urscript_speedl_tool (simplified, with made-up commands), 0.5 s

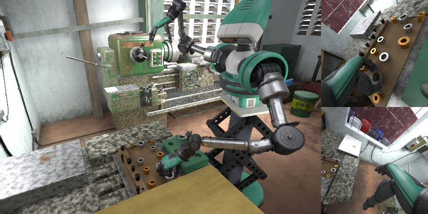R 4 97 1168, 0 100 0, -99 0 -11, 96, tips 15 -12 123, 21 106 124, 4 106 125, -13 107 122, -28 104 102. L 38 642 650, 0 100 0, 100 0 -8, 39, tips 15 -19 124, 24 -72 125, 6 -74 125, -10 -40 63, -21 -40 56. Base. Camera 683, 0 42 91, 100 1 0

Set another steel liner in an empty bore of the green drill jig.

right: speedl(in_tool([0.000, 0.000, 0.000, 0.00, 0.00, 0.00]), a=5)
right: rq_move(0)
right: set_thumb([0.000, 0.000, 0.000])
right: set_index([0.000, 0.000, 0.000])
right: set_middle([0.000, 0.000, 0.000])
right: set_ring([0.000, 0.000, 0.000])
right: set_little([0.000, 0.000, 0.000])
left: speedl(in_tool([0.079, 0.020, -0.066, 0.00, 0.00, 0.11]), a=5)
left: rq_move(192)
left: set_thumb([0.000, -0.005, -0.002])
left: set_index([-0.001, 0.004, -0.001])
left: set_middle([0.000, 0.000, 0.000])
left: set_ring([0.000, -0.002, -0.008])
left: set_little([-0.002, -0.002, -0.005])
set_base([0.000, 0.000, 0.000])
